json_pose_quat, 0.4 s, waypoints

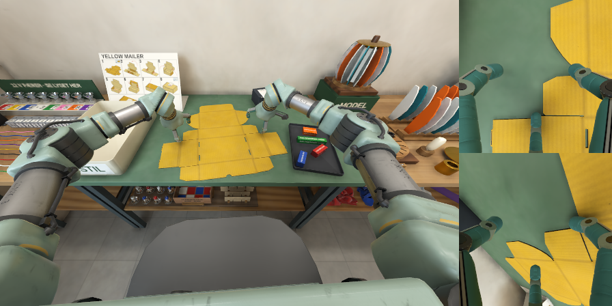R 744 -193 863, 50 5 -86, -52 82 -25, 101, tips 0 -58 147, 51 30 146, -50 29 147. L 704 209 863, 50 5 -87, 52 -82 25, 100, tips 0 58 147, 50 -28 147, -51 -28 146. Base. Camera 104 -4 1329, 67 -4 -74, -6 -100 0
{"right": {"position": [0.744, -0.193, 0.863], "rotation": [0.254, -0.298, 0.918, -0.056], "gripper": 0.101, "thumb": [0.000, -0.058, 0.147], "index": [0.051, 0.030, 0.146], "middle": [-0.050, 0.029, 0.147]}, "left": {"position": [0.704, 0.209, 0.863], "rotation": [0.055, 0.919, 0.298, 0.254], "gripper": 0.100, "thumb": [0.000, 0.058, 0.147], "index": [0.050, -0.028, 0.147], "middle": [-0.051, -0.028, 0.146]}, "base": [0.000, 0.000, 0.000]}

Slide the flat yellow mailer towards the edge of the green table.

{"right": {"position": [0.745, -0.193, 0.860], "rotation": [0.254, -0.297, 0.919, -0.055], "gripper": 0.108, "index": [0.059, 0.036, 0.145]}, "left": {"position": [0.705, 0.210, 0.859], "rotation": [0.054, 0.919, 0.297, 0.254], "gripper": 0.105, "index": [0.050, -0.029, 0.147], "middle": [-0.057, -0.033, 0.146]}, "base": [-0.048, 0.051, -0.042]}
